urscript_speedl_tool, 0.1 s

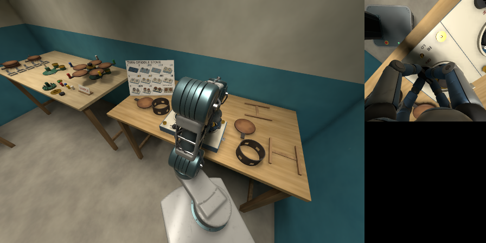R 159 586 478, 0 100 1, 42 -1 91, 33, tips 0 -25 157, 13 0 152, 0 27 157, -13 0 152. Base. Head -19 48. Camera 718, 0 74 67, 100 0 0

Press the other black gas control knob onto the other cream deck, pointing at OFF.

speedl(in_tool([0.012, -0.051, 0.087, 0.00, 0.00, 0.00]), a=5)
rq_move(225)
set_thumb([0.000, 0.000, 0.000])
set_index([0.000, 0.000, 0.000])
set_middle([0.000, 0.000, 0.000])
set_ring([0.000, 0.000, 0.000])
set_base([0.000, 0.000, 0.00])
set_head([0.00, 0.00])
